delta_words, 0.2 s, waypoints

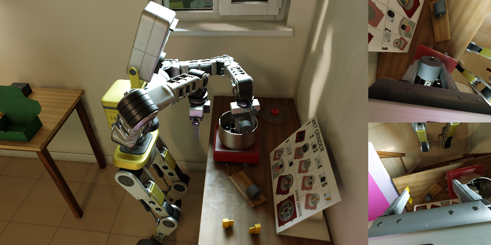R 16 680 771, 0 100 0, 15 0 99, 110. L 220 770 855, 11 99 -5, -99 11 -2, 51. Base. Camera 1012, -4 65 76, 100 6 0

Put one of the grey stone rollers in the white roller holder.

R right 0 tipaway 0 L up 21 away 51 tipaway 1 cw 3 tipleft 2 close 10 B500500500
